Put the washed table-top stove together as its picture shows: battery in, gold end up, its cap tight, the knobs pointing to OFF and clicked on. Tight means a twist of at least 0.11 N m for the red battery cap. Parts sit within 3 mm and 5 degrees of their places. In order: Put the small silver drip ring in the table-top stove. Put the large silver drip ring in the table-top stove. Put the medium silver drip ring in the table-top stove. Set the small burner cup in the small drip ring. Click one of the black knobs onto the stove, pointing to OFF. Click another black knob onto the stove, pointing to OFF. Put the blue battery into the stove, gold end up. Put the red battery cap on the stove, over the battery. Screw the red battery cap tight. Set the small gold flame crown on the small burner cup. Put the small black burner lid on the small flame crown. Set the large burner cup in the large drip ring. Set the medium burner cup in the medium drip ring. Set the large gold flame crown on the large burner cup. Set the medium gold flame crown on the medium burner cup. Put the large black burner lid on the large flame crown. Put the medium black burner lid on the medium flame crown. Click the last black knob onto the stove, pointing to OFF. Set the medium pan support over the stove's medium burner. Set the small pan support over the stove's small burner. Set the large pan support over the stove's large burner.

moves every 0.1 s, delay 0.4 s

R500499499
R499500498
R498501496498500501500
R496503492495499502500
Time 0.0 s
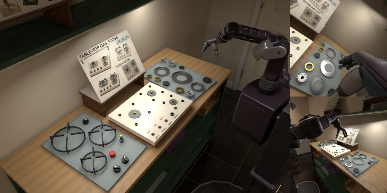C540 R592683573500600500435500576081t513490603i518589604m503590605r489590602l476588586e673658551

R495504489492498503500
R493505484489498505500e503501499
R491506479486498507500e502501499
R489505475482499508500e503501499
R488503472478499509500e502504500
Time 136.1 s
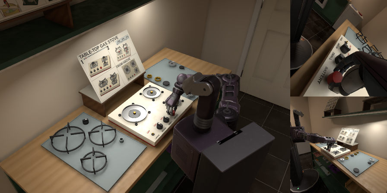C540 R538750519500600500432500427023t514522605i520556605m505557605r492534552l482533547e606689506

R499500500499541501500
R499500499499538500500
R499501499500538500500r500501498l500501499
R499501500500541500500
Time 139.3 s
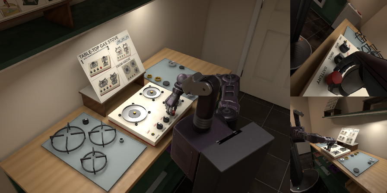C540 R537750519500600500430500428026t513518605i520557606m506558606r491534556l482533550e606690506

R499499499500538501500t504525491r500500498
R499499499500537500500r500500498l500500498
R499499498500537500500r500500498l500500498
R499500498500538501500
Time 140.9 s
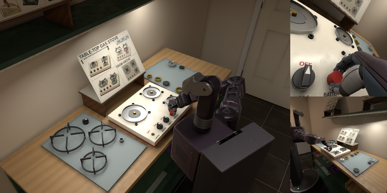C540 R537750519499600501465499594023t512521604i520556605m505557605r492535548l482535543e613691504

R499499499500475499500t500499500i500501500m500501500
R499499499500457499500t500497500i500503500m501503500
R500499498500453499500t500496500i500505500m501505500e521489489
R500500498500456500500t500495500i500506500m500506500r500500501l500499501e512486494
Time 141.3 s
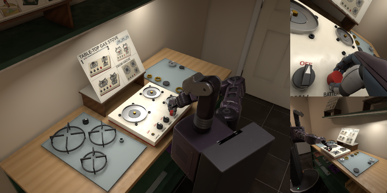C540 R537750519499600500462499592023t513521604i520557605m505557605r492536547l482535543e613691504

R500500499500459500500t500496500i500504500m500505500r500498505l500498504
R500500500500462500500t500498500m500501500r500499504l500499503
R500500500500464500500l501499505
R500499501500462500500t500501500r500500502
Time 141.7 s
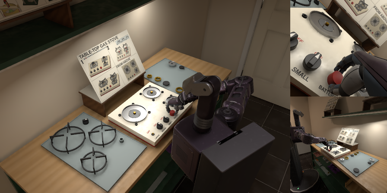C540 R537750518501600500416501555031t513518604i520560605m506561605r492536547l482535543e620688500

R500500500500457500500l501499503e486512507
R499499499500453500500t500505500i500495500m500495500r500499504l500500502
R499500498500450500500t500505500
R499499498500452500500t500505500m500495500l500500501
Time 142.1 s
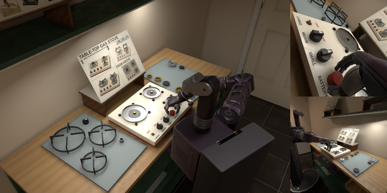C540 R538750519501600501400501501036t513515604i520563605m506563605r492535551l482533547e620684500

R500499498500472500500t500504500i500495500m500495500
R500500499500511500500t500499500i500495500m499500500
Ri500495500m500501500
Rt500505499i500499500m500498499
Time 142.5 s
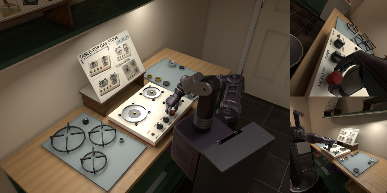C540 R538750519500600501424500436028t513519605i520559605m506559605r492533555l482533550e611689505

Rt500506499i499499499m500496499r500500498l500500498
Rt500506499
Rt500503500m500498500l500500499
R499500499500498499500t500501500i500499500m501500500r500500501l500500501
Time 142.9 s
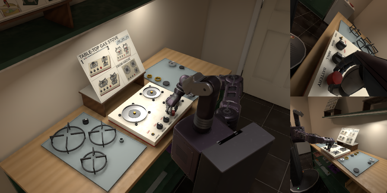C540 R538750519499600500423500437027t513518605i520557606m505559606r492533555l482533550e610690505

R499500499500494499500t500506499i500498500m500497499
R500501499500487499500t500514497i499494499m500493498r500501499l500501499
R500501499500484500500t501519495i499491498m499490497r500500497l501500498
R499500499500492500500l501501498
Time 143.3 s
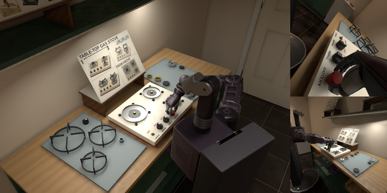C540 R538750519499600500423500436026t513520605i520558605m505559606r492533553l482533548e610690505

R499500499500505500500t501521493i499490497m500490496r500500498l501501498
R500500499501521500500t501524492i499490497m500489496r500500498l500500498e517494494
R500500499501533500500t501525491i498489496r500500498l500500498
R499500499500538500500m499488495r500500498l500500498
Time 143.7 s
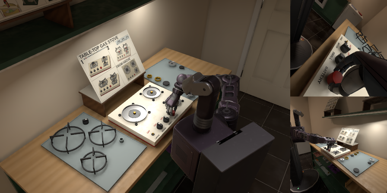C540 R538750519500600500435500424024t514521605i520556605m505557605r492534553l482533548e606690506

R499500499500539500500r500500498
R499500499500538500500r500501498l500501498
R499500500500538501500
R499500500500538501500e511493494
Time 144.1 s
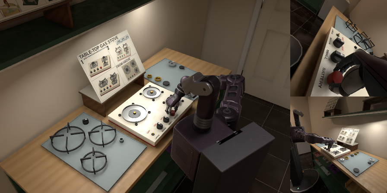C540 R538750519501600501412501452023t513521604i520556605m505557605r492534550l482533545e612689504

R499500499500537500500
R498500499500538500500r499501499l500501499
R498500500500539500500
R499499501500539501500
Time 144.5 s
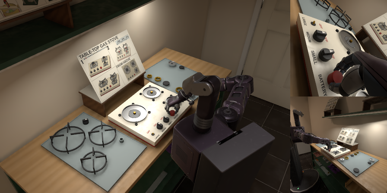C540 R538751519501600501400501508023t513522604i520557605m504557605r492534548l482534543e620687500

R499499501501540501500
R499499501501539500500
R499499501500536500500e478506511
R499499501500522500500
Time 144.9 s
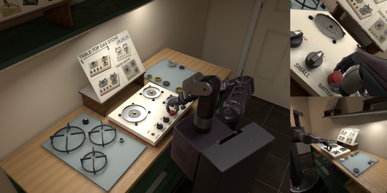C540 R537751519501600500420501560023t512522604i520556605m504557605r491535547l482535543e621687500

hold
hold
Rt503523492m500489496r500501500
R499499500500498499500t501512497i499495499m500495498
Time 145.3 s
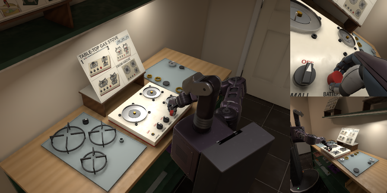C540 R537751519500600500462500592023t512521604i520556605m504557605r491535547l482535543e614691503

R499499500500493499500t500499500i500501500m500501500r500499500
R500499500500475499500t500498500i500503500m500502500r500499500
R500500499500457500500t500496500i500504500m500504500
R501500498500453500500t499495500i500506500m500505500r500500502l500499502e521487489
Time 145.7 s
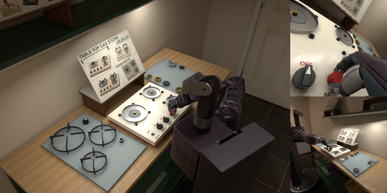C540 R537751519500600500464500593023t512521604i520556605m504557605r491536547l482536543e612691504

R501500499500455500500i500504500m501504500r500499505l500499503
R500500500499459500500t500498500m501502500l501498505
R499500500499462500500l500499502
R499499500500463500500t500501500r500500502l501498503
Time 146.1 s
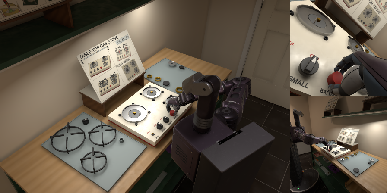C540 R537751519501600500427501568030t513518604i519559605m504560605r491535547l482535543e618689501

R500499500500462500500r500500502
R500499500500458500500l501499502e486512507
R500500499500453500500t500505500i500496500m500495500r500500503l500500502
R499500498499449500500t500505500r500500502
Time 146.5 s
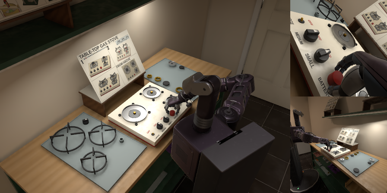C540 R537751519501600500401501514036t513515604i519563605m505563605r492534552l482534547e621685500

R499499498499452500500t500505500
R499499499500471500500t500505500i500497500m501495500
R500500499500516500500t500499500i500497500m501495500
Ri500501500m500498500
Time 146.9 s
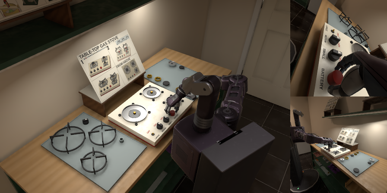C540 R538751519501600501413501450031t513517605i519561605m505561605r492534555l482532549e614688503

R501499498t500506499i500499500r500500499
Rr500500498l500501498
Rm500497499l501500498
R500500499501499499500t500503500m500499500r500500499l500500499
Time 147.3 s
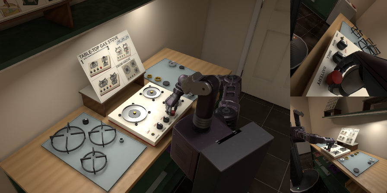C540 R537750519500600500421500438027t512519605i520559605m506558606r492534555l482532550e609690505

R500499498501497500500t500499500i499500500m500499500r500500501l500500501
R500499498500492500500t501509498i500497499m500495498
R500500499500483500500t502519494i499492498m500490496r500501499l500501499
R500500499500483500500t503528490i499488497m500486494r500500497e487499505
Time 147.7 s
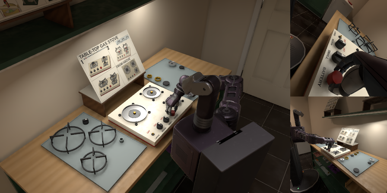C540 R538750519500600500421500439026t512520605i520559605m505558606r492534554l482533548e610690505

Rt502526491i499488497l501501498
R500499498500508499500r500500498l501501498
R500499498501525500500t501522493i499490498m500489496r500500498
R500499498501535500500t502524491i498490497m500488495r500500498l500500498
